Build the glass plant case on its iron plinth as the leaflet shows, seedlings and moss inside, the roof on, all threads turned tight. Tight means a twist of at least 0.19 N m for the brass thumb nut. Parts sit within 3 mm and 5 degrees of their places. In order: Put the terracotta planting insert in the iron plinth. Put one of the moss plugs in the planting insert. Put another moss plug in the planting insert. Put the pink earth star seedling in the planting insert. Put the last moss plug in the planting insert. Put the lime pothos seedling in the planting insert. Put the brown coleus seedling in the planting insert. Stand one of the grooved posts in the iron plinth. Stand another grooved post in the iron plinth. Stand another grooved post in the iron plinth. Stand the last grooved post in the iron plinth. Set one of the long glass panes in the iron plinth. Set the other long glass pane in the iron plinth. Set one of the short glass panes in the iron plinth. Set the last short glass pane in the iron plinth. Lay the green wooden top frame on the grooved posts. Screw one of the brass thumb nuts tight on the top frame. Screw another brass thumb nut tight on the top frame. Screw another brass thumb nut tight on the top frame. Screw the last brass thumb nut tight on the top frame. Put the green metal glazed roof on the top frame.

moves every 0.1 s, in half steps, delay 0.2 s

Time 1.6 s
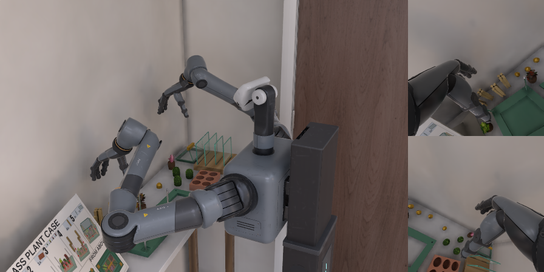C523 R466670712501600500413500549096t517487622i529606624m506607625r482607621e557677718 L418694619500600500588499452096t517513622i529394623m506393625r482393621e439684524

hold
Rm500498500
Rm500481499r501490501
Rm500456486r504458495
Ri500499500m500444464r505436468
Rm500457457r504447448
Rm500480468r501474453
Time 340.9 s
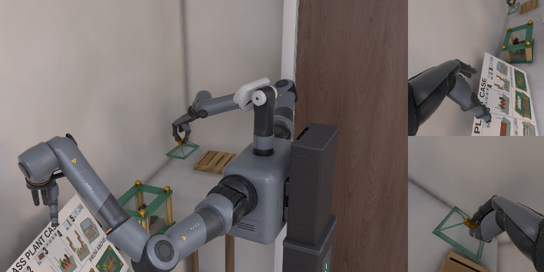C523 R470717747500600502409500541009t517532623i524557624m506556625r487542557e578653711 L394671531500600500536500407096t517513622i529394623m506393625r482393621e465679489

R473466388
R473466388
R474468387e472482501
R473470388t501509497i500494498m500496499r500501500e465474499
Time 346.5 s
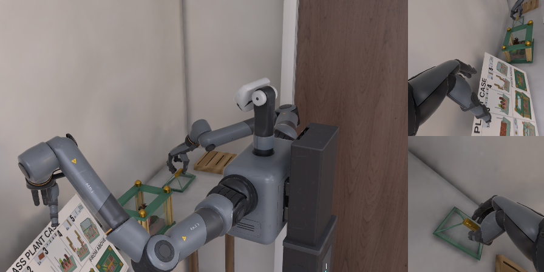C523 R468739717500600501408500538028t517525623i526569625m506569624r487540566e581680715 L394671531500600500536500407096t517513622i529394623m506393625r482393621e465679489

R500500500
hold
Rt500503500i500497500m500498500
Rt500505500i500495500m500496500
Rm500496500
Rt500504500i500495500m500496500
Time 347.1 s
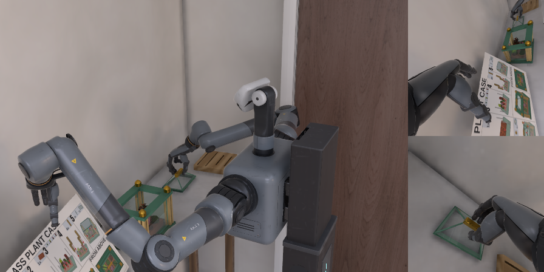C523 R468739717500600501408500539026t517526623i525568625m506568624r487540566e581681715 L394671531500600500536500407096t517513622i529394623m506393625r482393621e465679489

Rt500503500i500495500m500496500
Rt500503500i500495500m500496500
Rt500503500i500495500m500496500
Rt500504500i499495500m500495500
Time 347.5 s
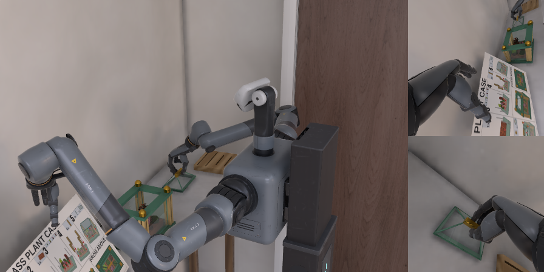C523 R468739717500600501408500539016t517531623i525562625m506563624r487540566e581681715 L394671531500600500536500407096t517513622i529394623m506393625r482393621e465679489

Rt500499500i500500499
Rt500501500i500498499m500499500
Rt501509497i500494498m500497498r500500499
Rt502519494i499490497m500494496r500500497
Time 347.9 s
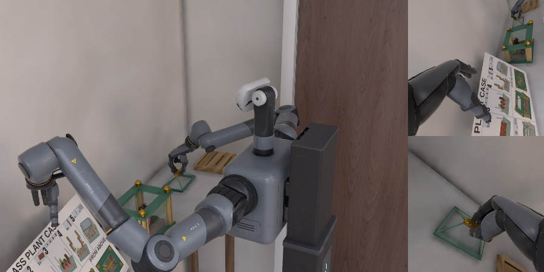C523 R468739717500600501408500539013t516531624i525560625m506560625r487540566e581681715 L394671531500600500536500407096t517513622i529394623m506393625r482393621e465679489

Rt503524491i499487496m500490495
Rr500500497
Rr500500497
hold
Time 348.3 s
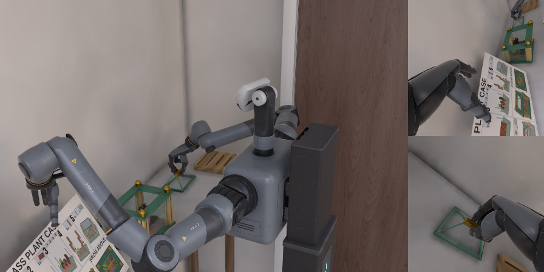C523 R468739717500600501408500539009t516534623i525558625m506559624r487540564e581681715 L394671531500600500536500407096t517513622i529394623m506393625r482393621e465679489

Rr500500497
R501498499
R499484496r500500497
R497466487
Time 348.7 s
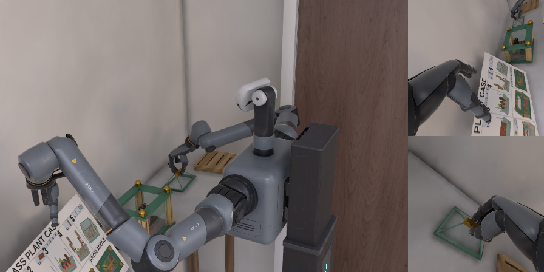C523 R468739717500600501408500539009t516534623i525558625m506559624r487540561e581681715 L394671531500600500536500407096t517513622i529394623m506393625r482393621e465679489

R491444468
R485430447i499487495r500501499
R480428429
R476430419
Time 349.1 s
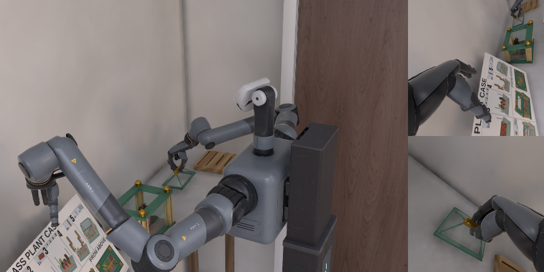C523 R466731712500600501408500539009t516534623i525559625m506559624r487540558e579679715 L394671531500600500536500407096t517513622i529394623m506393625r482393621e465679489

R474432413r500501499
R474432413501502499500
R475430412
R475432412
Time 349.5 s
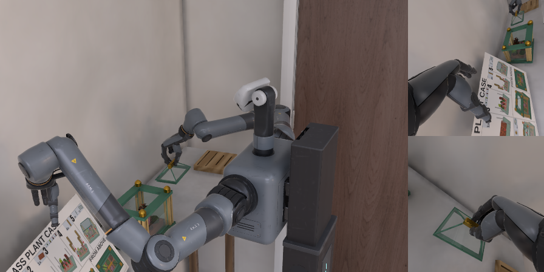C523 R461716695500600501408500539009t516534623i525558625m506559624r487542557e566682718 L394671531500600500536500407096t517513622i529394623m506393625r482393621e465679489

R474432411e404490494
R474432413
R474438411499502501500
R473446409
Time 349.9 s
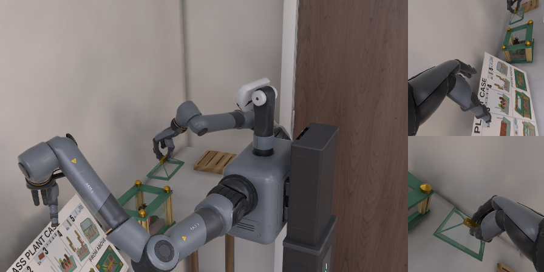C523 R455701675500600502408500540009t516534623i525558625m506559624r487542557e545681716 L394671531500600500536500407096t517513622i529394623m506393625r482393621e465679489

R472462402e400474463
R471478398e413456459
R469490393500500500500e422442454
R469496393500502500500e424442445
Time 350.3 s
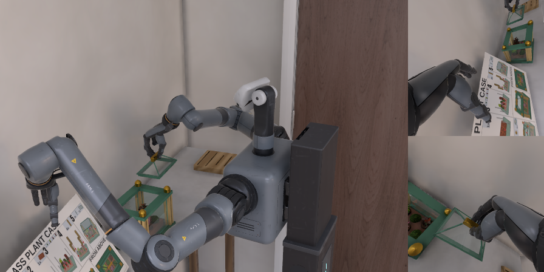C523 R448691651500600501409500541009t516534623i525558625m506559624r487542557e523675709 L393671531500600500536500407096t517513622i529394623m506393625r482393621e465679489

R471502395e430448439
R472504402e440454438
R478514421499500501500e454474448
R483524445
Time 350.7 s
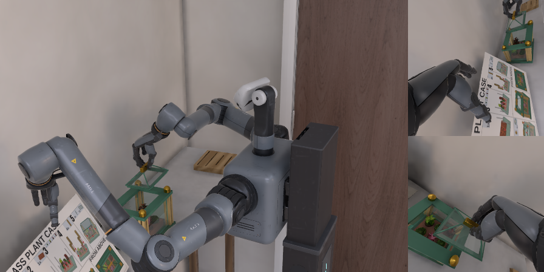C523 R442691631501600502409500542009t516534623i525558625m506559624r487542557e508663695 L393671531500600500536500407096t517513622i529394623m506393625r482393621e465679489

R492526473
R498524491
R501514499
hold
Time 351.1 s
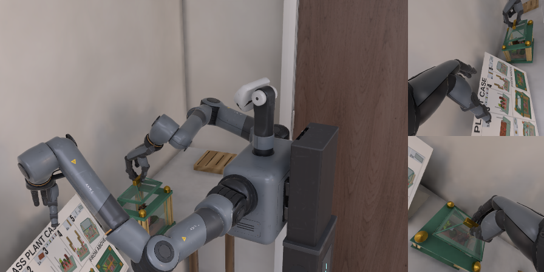C523 R438696621500600502409500542009t516534623i525558625m506559624r487542557e503663690 L393671531500600500536500407096t517513622i529394623m506393625r482393621e465679489

hold
hold
R500498500
R500500500499502501500
R500504500
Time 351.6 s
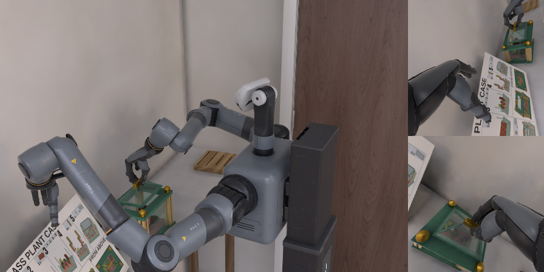C523 R438698620500600501409499542009t516534623i525558625m506559624r487542557e503664690 L394671531500600500536500407096t517513622i529394623m506393625r482393621e465679489

R501506501499502501500
R501508501497502503500
R501508501498502504500
R500508500
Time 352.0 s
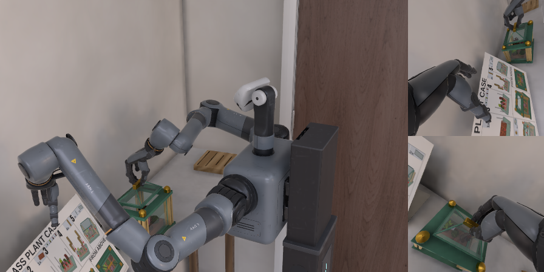C523 R438699620498600499410499543009t516534623i525558625m506559624r487542557e503665691 L394671531500600500536500407096t517513622i529394623m506393625r482393621e465679489

R500508500
R501510499
R503508500
R501506501
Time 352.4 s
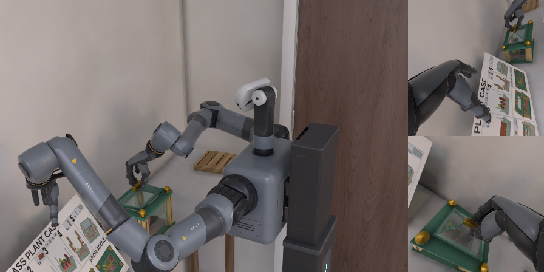C523 R438701621497600499410498544009t516534623i525558625m506559624r487542557e503666691 L394671531500600500536500407096t517513622i529394623m506393625r482393621e465679489

R500504500
hold
hold
hold
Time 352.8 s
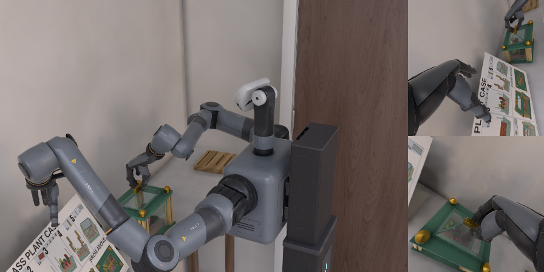C523 R438703620497600499410498544009t516534623i525558625m506559624r487542557e503667691 L394671531500600500536500407096t517513622i529394623m506393625r482393621e465679489

R501500501t502511497i499493498m500495498
Rt499500500i500499500m500499500
Rt500499500i500501500m500501500
Rt500499500i500502500m500502500
R500502500t500499500i500502500m500502500
Rt500498500i500503500m500503500
Rt500493500i501508500m500506500r500499504
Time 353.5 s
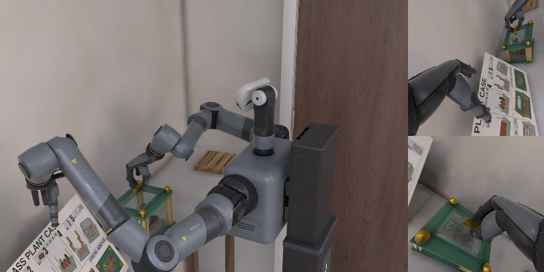C523 R438703620497600500410498544014t516531623i525561625m506561624r487542557e503667691 L394671531500600500536500407096t517513622i529394623m506393625r482393621e465679489

Rm500506500r500499505
Rt501496500r500500506
Rr500499506
Ri500500499
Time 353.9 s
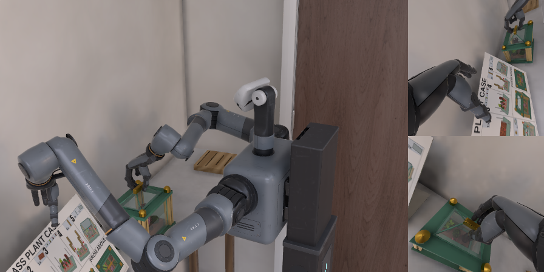C523 R438703621497600499410498544027t517525623i525568625m506567624r487541562e503667691 L394671531500600500536500407096t517513622i529394623m506393625r482393621e465679489

Rr500499503
hold
Rr500500501
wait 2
R501490501
R501476504
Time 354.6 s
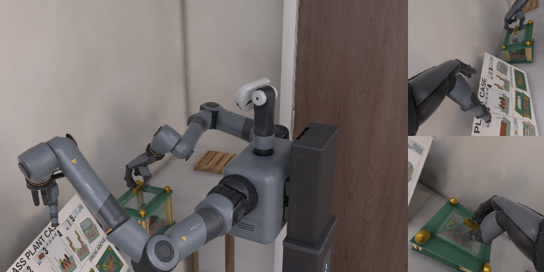C523 R438703621497600499410498544027t517525623i525568624m506568624r487540566e503667691 L394671531500600500536500407096t517513622i529394623m506393625r482393621e465679489

R504466520
R512462543
R517472570
R521490596e569502562
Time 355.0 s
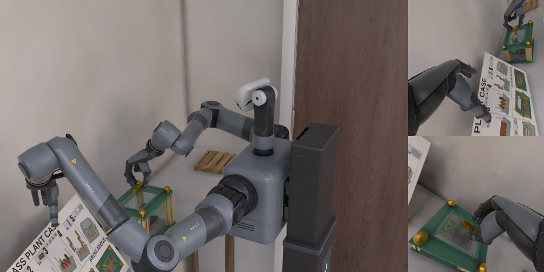C523 R439698623497600500410498544027t517525623i525568624m506568624r487540567e506665694 L394671530500600500536500407096t517513622i529394623m506393625r482393621e465679489

R523506610e585510569
R525512612500500497500e590516562
R525514612e595512552
R525516612e601506544
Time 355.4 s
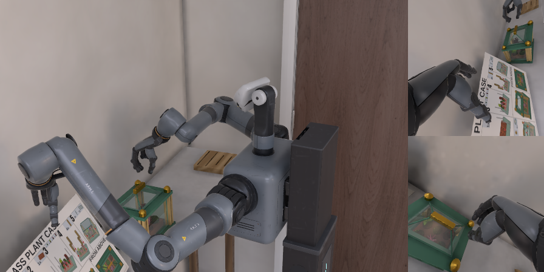C523 R444696645497600499410498544027t517525623i525568624m506568624r487540567e524667708 L394671531500600500536500407096t517513622i529394623m506393625r482393621e465679489

R525516612
R526516613
R525516612500500497500
R523516610
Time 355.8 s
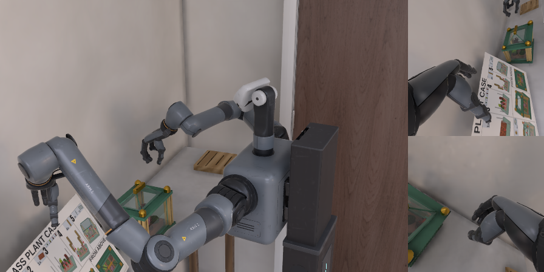C523 R449700670498600499410499544027t517525623i525568624m506568624r487540567e546668716 L394671531500600500536500407096t517513622i529394623m506393625r482393621e465679489

R520514595
R517512573
R510506547
R504502520
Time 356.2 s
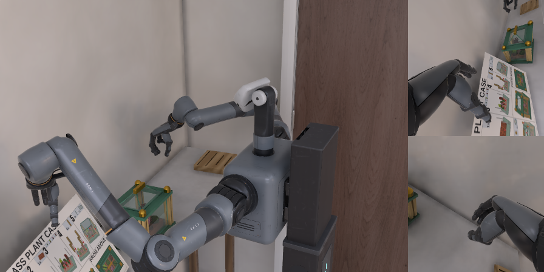C523 R455703692500600499410500543027t517525623i525568624m506568624r487540567e562667717 L394671531500600500536500407096t517513622i529394623m506393625r482393621e465679489

hold
hold
hold
R500500500
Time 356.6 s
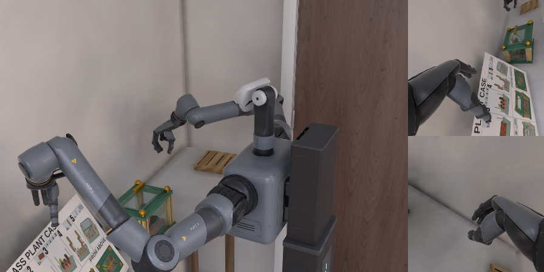C523 R455704696500600499410500544027t517525623i525568624m506568624r487540567e564667717 L394671531500600500536500407096t517513622i529394623m506393625r482393621e465679489

hold
hold
hold
hold
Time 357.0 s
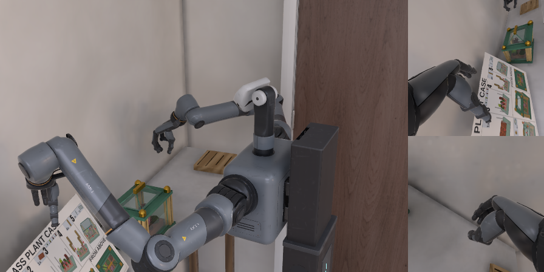C523 R455704696500600500410500544027t517525623i525568624m506568624r487540567e563667717 L394671531500600500536500407096t517513622i529394623m506393625r482393621e465679489

hold
hold
hold
hold
